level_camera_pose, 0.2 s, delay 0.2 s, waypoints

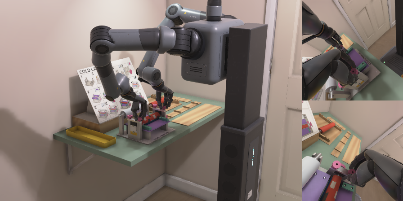R 64 676 1989, -1 100 0, 70 1 71, 15, tips 17 31 123, 25 62 124, 6 63 124, -14 43 56. L -60 675 1820, 0 100 0, -70 0 -72, 16, tips 16 -29 123, 25 -63 125, 6 -61 125, -14 -42 57. Base. Camera 799, 0 31 95, 100 0 0
R516669747499600500570501571015t500500500i500500500m500500500r500500500 L485669705500600500430500428016t500500500i500500500m500500500r500500500 B500500500

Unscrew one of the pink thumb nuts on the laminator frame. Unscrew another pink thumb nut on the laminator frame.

R517669747500600500489500599001t502529488i499487495m500486494 L485669705501600501512501401001t503484495i499509497m500506498
